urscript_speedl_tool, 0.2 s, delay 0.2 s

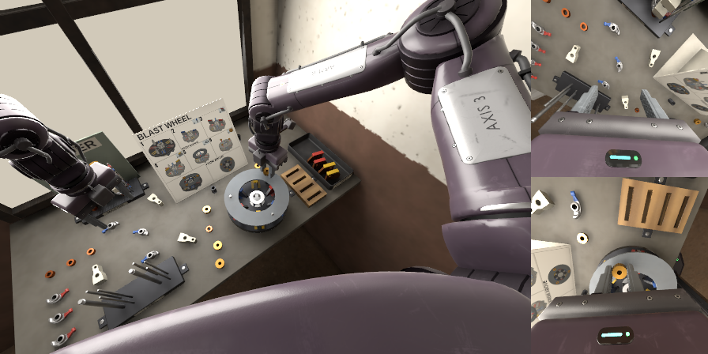R 7 561 406, 0 100 0, 74 0 -67, 26. L -378 493 237, 0 100 0, 41 0 91, 78. Base. Camera 1477, 0 83 56, 100 0 0

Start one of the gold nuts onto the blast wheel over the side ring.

speedl(in_tool([-0.004, 0.002, 0.017, 0.00, 0.00, 0.00]), a=5) # right
rq_move(255) # right
speedl(in_tool([0.000, 0.000, 0.000, 0.00, 0.00, 0.00]), a=5) # left
rq_move(74) # left
set_base([0.000, 0.000, 0.00])
